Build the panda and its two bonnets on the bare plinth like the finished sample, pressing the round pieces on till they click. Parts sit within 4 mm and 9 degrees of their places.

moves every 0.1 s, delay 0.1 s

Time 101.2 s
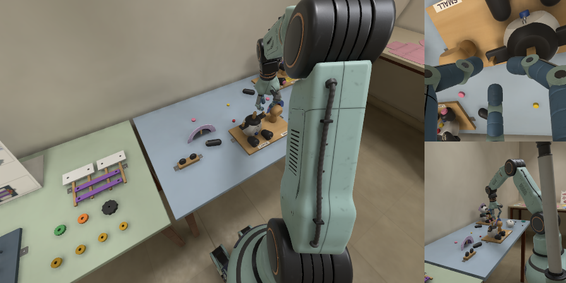C552 R558622403522597508405519526028t500477646i519511645m481511645e544524317 E469552

R472502537500473484500t500506498i492496497m508496497
R472503537502474484500t500509497i490494496m511494496
R472508536503474484500t500497501i504502502m496502502
R474515533503474484500
R476523531503474484500
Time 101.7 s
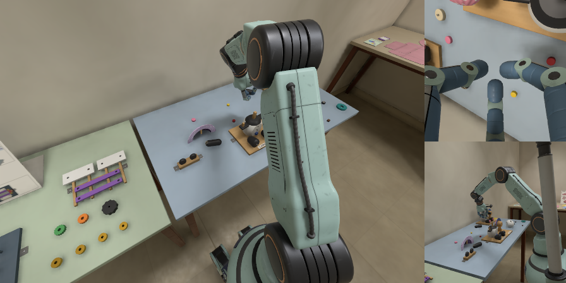C552 R542624423542587526414548480019t500481645i515508644m486508645e533535327 E469552

R479531529505474484500
R481539525506474484500
R483543522506474485500
R484544520506475487500
R485543519506477488500
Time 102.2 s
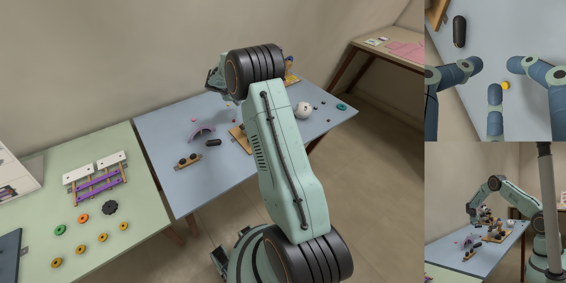C552 R531642438546569556450572452030t500477646i520511646m480511647e524547335 E469552

R487536516506482491500
R491528512505487494500
R496516506502493497500
R500505501
hold
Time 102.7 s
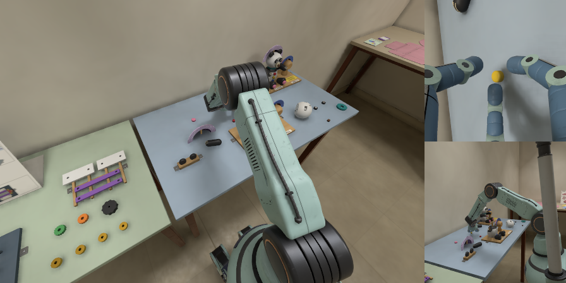C552 R525656445538559571472581448030t500477646i520511646m480511647e520559341 E469552

hold
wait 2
R501500500
R502500500
hold
hold
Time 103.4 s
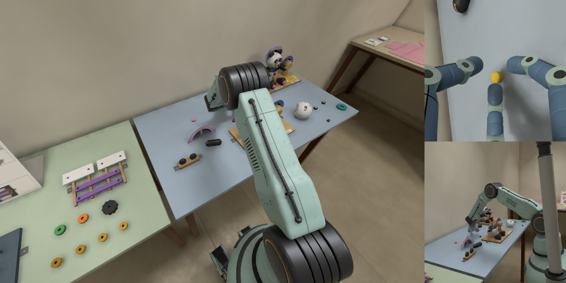C552 R526656445538559571472581448030t500477646i520511646m480511647e521559341 E469552

hold
R496503509501499500500
R493505517
R493509520
R493511519
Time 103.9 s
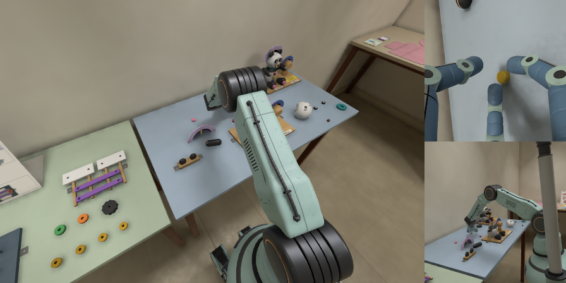C552 R524658449538559572472581448030t500477646i520511646m480511647e520562342 E469552

R496513511
R499512503t500505500i495497500m505497500
R500508501t500503500i499499500m502499500
Ri497498499m503499499
R500502500t500502499i497499499m503500499
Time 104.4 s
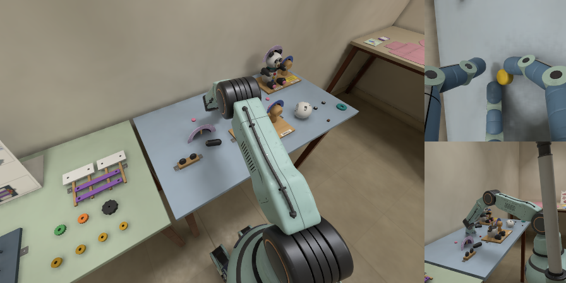C552 R522663454538558572472581448023t500480646i518509646m483508646e519571346 E469552

hold
hold
hold
Rm502501500
R500500500
R500497500
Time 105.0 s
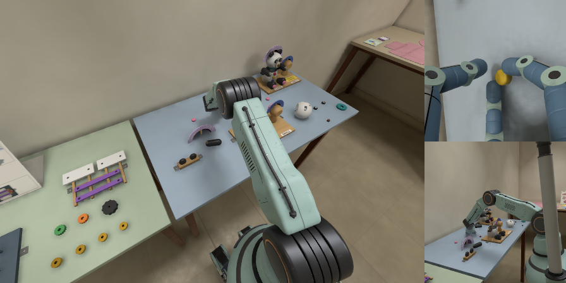C552 R522663454538559572472581448020t500482645i516507646m484507646e519571345 E469552

R500494500
R500492500
R500493500
R500496500
hold
